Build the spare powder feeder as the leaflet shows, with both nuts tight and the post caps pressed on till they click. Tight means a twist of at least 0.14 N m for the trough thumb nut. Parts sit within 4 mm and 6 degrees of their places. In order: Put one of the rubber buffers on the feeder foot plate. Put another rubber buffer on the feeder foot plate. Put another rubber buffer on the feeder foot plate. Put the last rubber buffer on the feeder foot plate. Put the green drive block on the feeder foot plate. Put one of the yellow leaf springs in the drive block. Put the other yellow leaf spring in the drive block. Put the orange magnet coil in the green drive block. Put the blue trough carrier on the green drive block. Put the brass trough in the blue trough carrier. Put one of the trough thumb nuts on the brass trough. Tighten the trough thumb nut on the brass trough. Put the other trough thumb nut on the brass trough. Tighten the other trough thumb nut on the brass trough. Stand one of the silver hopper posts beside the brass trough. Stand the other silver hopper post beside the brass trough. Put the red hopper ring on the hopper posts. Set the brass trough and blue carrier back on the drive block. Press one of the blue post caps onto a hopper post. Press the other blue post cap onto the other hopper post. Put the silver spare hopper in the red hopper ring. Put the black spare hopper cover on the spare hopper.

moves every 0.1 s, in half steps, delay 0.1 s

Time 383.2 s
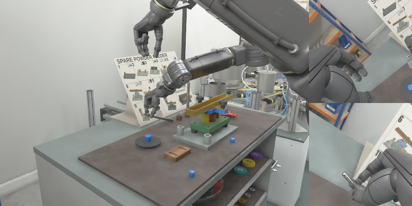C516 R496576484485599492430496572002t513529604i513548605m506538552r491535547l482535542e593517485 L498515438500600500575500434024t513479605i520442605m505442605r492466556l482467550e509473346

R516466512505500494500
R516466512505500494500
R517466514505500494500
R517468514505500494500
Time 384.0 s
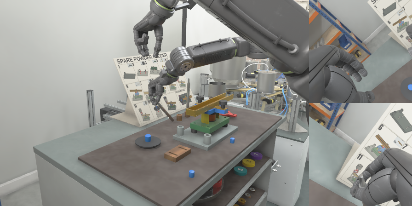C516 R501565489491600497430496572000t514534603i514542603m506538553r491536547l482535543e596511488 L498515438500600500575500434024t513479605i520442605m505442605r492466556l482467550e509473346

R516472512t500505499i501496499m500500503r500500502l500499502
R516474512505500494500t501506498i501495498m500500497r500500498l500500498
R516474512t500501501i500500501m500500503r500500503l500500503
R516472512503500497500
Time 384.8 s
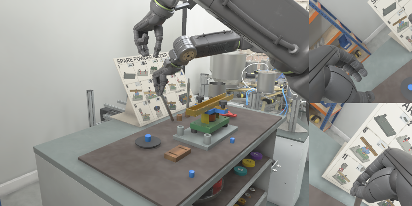C516 R505557493495600501430496572000t513534605i514544606m505536562r491534555l482533550e599505489 L498515438500600500575500434024t513479605i520442605m505442605r492466556l482467550e509473346

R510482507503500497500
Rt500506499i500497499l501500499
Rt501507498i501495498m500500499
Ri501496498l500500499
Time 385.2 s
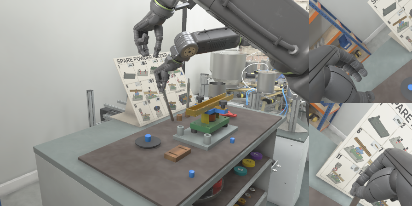C516 R507555495497600503430495571000t512534605i514542605m505536559r491534553l482533548e600504489 L498515438500600500575500434024t513479605i520442605m505442605r492466556l482467550e509473346

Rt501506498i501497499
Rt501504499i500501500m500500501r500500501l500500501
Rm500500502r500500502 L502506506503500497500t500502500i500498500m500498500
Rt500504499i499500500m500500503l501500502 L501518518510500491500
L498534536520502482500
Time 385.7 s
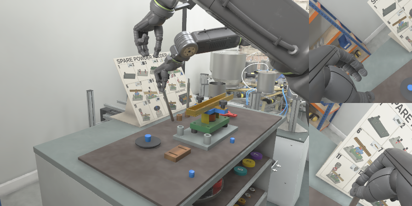C516 R507555495497600503430496571000t512533605i514542605m505536560r491534554l482533549e600503489 L498515438501600501575500434026t513480605i520441605m505441605r492466556l482467550e509473346

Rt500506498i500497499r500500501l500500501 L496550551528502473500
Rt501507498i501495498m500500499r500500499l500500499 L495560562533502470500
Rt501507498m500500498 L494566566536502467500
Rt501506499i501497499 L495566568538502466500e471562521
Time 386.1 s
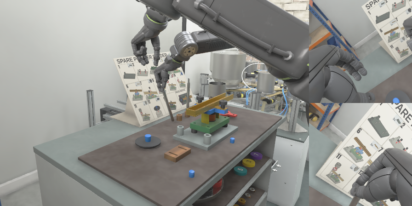C516 R507555495497600503430496571000t512533605i514541605m505536561r491534554l482533549e600504489 L497524449518597517574498433028t513481605i520440605m505440605r492466556l482467550e504482349

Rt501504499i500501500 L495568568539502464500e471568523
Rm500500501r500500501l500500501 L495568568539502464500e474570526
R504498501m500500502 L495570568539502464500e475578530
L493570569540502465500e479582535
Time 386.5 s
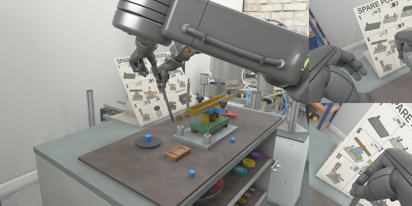C516 R507555495497600503430496571000t512533605i514542605m505536561r492534554l482533549e600503489 L497534459535588533573497431028t513481605i520440605m505440605r492466556l482467550e500490352

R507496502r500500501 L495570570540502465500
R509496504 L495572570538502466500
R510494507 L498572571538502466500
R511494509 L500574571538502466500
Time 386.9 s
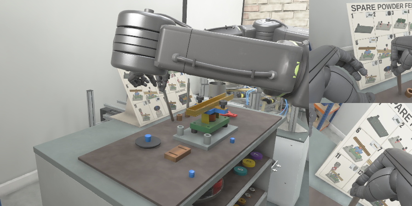C516 R507554495497600503430495571000t512533605i514542605m505536562r492534555l482533549e601503490 L496546473553568550570498429028t513481605i520440605m505440605r492466556l482467550e497507359

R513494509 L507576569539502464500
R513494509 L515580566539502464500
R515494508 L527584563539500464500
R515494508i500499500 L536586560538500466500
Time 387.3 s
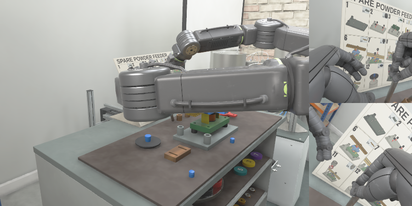C516 R509553497497600503430495571000t512533605i514542605m505536562r492534555l482533549e602503491 L499558485566545560568499427028t513481605i520440605m505440605r492466556l482467550e500532367

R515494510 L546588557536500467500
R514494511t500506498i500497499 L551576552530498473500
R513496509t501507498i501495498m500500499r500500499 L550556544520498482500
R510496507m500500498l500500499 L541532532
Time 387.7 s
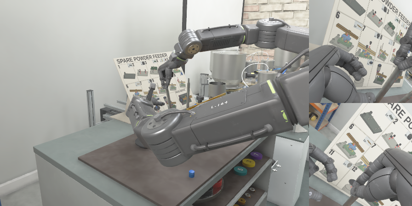C516 R511553499497600503430495571000t512534605i514543606m505536562r492534555l482533549e604503492 L505569493571525566568500426028t513481605i520440605m505440605r492466556l482467550e510551374

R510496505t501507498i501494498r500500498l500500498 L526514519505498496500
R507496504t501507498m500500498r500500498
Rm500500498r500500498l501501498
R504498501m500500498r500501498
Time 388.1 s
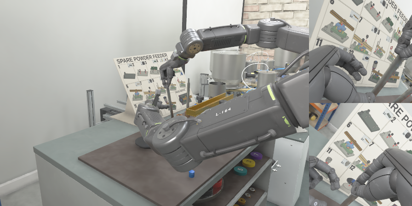C516 R512553500497600503430496571000t512535605i514544606m506537559r492534553l482533547e606503493 L509572496571520567568500427028t513481605i520440605m505440605r492466556l482467550e515557379

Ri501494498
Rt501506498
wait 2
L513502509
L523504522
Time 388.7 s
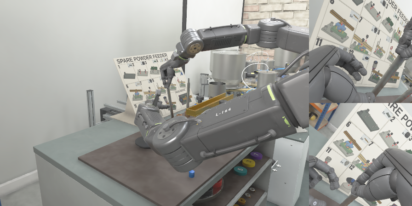C516 R512553500497600503430496571000t512535605i514543606m506536558r492535551l482534547e606503493 L509572497571520567568500427028t513481605i520440605m505440605r492466556l482467550e515557379

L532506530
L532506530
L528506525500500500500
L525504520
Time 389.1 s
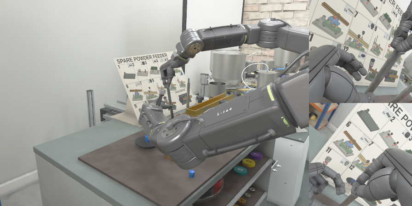C516 R512553500497600503430496571000t512535605i514543606m506536558r492535551l482534547e606503493 L513573501572520567568500427028t513481605i520440605m505440605r492466556l482467550e519558384

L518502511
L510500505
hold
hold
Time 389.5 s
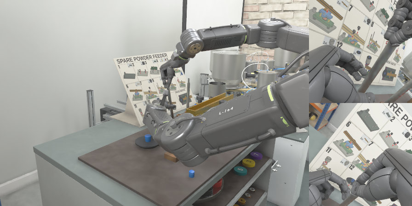C516 R512553500497600503430496571000t512535605i514543606m506536558r492535551l482534547e606503493 L516574504572520567568500427028t513481605i520440605m505440605r492466556l482467550e520558386

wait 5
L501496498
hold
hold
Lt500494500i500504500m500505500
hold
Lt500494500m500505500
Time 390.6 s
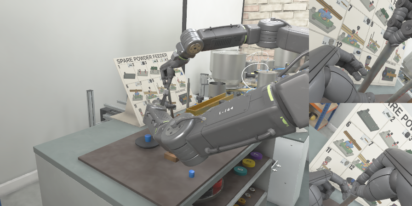C516 R512553500497600503430496571000t512535605i514543606m506536558r492535551l482534547e606503493 L516574504572520567568500427024t513479605i520442605m505442605r492466556l482467550e520558386

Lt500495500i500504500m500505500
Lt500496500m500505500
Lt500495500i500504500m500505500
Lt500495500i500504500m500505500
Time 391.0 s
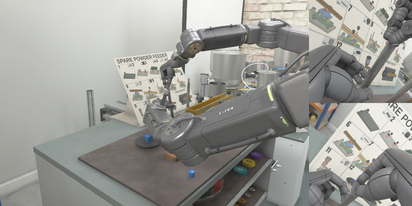C516 R512553500497600503430496571000t512535605i514543606m506536558r492535551l482534547e606503493 L516574504572520567568500427012t513473605i520446605m505449605r492466556l482467550e520558386

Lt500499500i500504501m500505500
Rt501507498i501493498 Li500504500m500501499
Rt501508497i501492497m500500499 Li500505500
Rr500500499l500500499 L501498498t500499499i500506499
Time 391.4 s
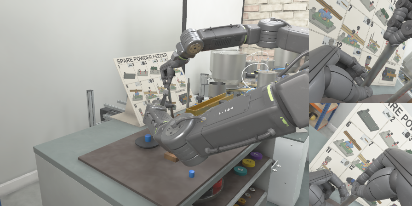C516 R512553500497600503430496571000t512535605i514543606m506536558r492535551l482534547e606503493 L516574504572520567568500427009t513473605i520451606m506451606r492466556l482467550e520558386

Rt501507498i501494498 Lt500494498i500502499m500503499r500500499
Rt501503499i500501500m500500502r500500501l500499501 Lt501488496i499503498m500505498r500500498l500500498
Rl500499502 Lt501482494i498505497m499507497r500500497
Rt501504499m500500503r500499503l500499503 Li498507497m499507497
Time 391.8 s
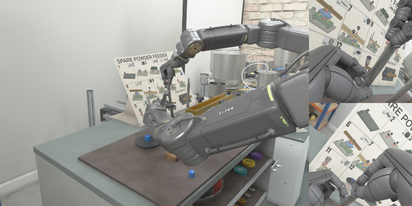C516 R512553500497600503430496571000t511533605i514542605m506536558r492535551l482533547e606503493 L516574504572520567568500427007t513472604i520452605m506452605r492466555l482467549e520558386

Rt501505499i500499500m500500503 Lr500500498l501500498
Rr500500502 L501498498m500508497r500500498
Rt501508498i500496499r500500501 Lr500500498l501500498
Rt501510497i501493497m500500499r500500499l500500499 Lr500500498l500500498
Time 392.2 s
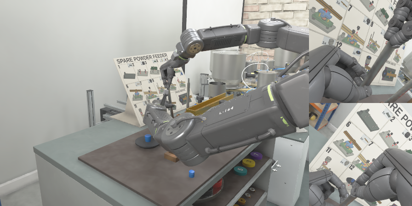C516 R512553500497600503430496571000t512534605i514543605m506536561r492534554l482533549e606503493 L516574504571520567568500427006t513471604i519452605m505452605r492466552l483467547e520558386

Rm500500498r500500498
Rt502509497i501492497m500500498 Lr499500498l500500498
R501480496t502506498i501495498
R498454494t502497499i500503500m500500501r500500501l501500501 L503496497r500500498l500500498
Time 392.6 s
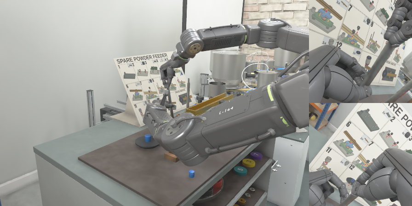C516 R512553500497600503430496571000t511535605i514543605m506536560r492534553l482533548e606502493 L516574504571520567568500427006t513471604i519452605m506452605r492466550l482467545e520558386

R501432498500492500500t501489500i499511500m500500503r500500502 L504494499499500502500
R507424504500482500500t500487500i498513500 L506490498495500506500
R521438515500470500500t500490500i499510500r500500502l500500501 L507488502494500508500
R533460526500460500500l500500501 L509486504493500510500m499508496r499499499l500499500
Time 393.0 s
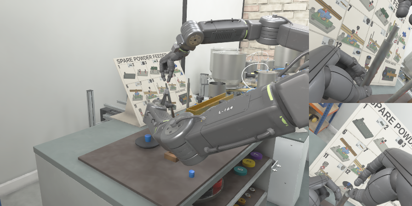C516 R512543500497600503426496568007t512525605i513553605m506536562r492534554l482533549e608499493 L516573504571522567568500427006t513471604i519452605m506452605r492466548l482467544e519556386

R541480532500452500500 L510484505491500511500
R542490536500450500500e560514526 L512484505489500514500
R542494536501448502500e555516524 L512486505487500514500
R542496536501448502500 L509488504487500514500m499508496r500499499l500499499
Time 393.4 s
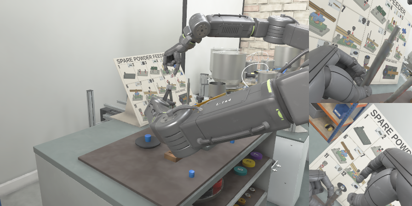C516 R518539505496600502411496546011t513523604i513556605m506536562r492534555l482533550e618500498 L517572505569530565568501427006t513471604i519452605m506452605r491465548l482466543e515549386

R541496534500448500500 L507488502489500514500
R541496534500448500500 L507490502491500511500
R541496534500448500500 L506492500494500508500
R541496534500448500500 L506494498495500506500
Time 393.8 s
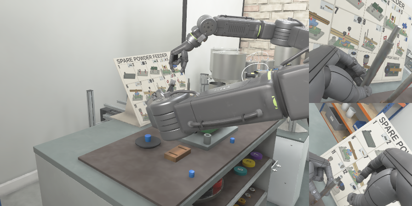C516 R525539511496600501402496519011t513523604i513556605m506536562r492534555l482533550e625504500 L518571506567539563568501427006t513471604i519452605m505452605r491465547l482465543e512541388

R541496534500448500500
R541496534500448500500
R541500534500450500500
R541506532500450500500
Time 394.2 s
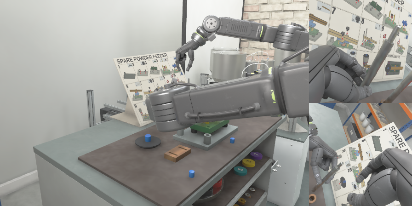C516 R532538517496600500401496490011t513523604i513556605m506536562r492534555l482533550e627508501 L519571507566541563568501427006t513471604i519452605m505452605r491465547l482465543e512540388

R533520526500460500500
R521538515500472500500
R512538505
hold
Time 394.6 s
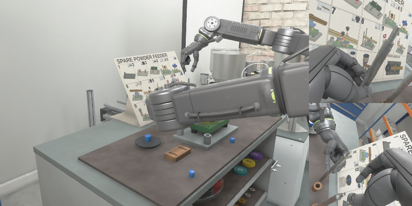C516 R536542522496600498405495469011t513523604i513556605m506536562r492534555l482533550e626512502 L519571507566541563568501427006t513471604i519452605m505452605r491465547l482465543e512540388

hold
hold
hold
hold
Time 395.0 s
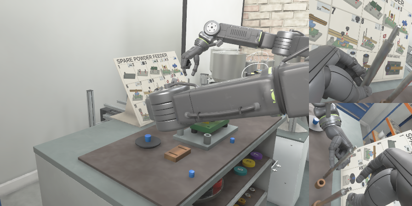C516 R537545522496600498405496468011t513523604i513556605m506536562r492534555l482533550e627513502 L519571507566541563568501427006t513471604i519452605m505452605r491465547l482465543e512540388

hold
R498498494
Lt501485495i499506498m500509496r500499500
hold
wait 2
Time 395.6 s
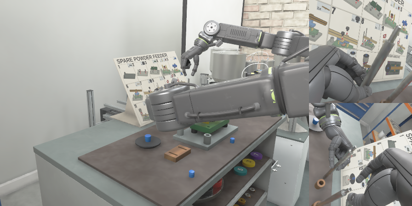C516 R536545522496600498405496468011t513523604i513556605m506536562r492534555l482533550e626513502 L519571507566541563568501427006t513471604i519452605m506452605r491464547l482465543e512540388

L502482493499502502500
L502466487497502505500
L504452472496506507500
L506448455496510507500
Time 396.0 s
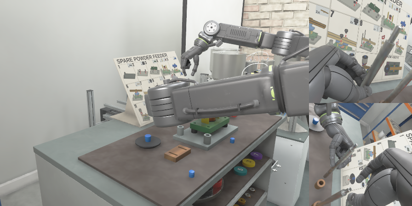C516 R536545522496600498405496468011t513523604i513556605m506536562r492534555l482533550e626513502 L519568506566542562568502426006t513471605i519452605m506452605r491464547l482465543e511537388

L506456436497514505500
L508468421499520502500
L508476412498522501500
L509480408500524500500
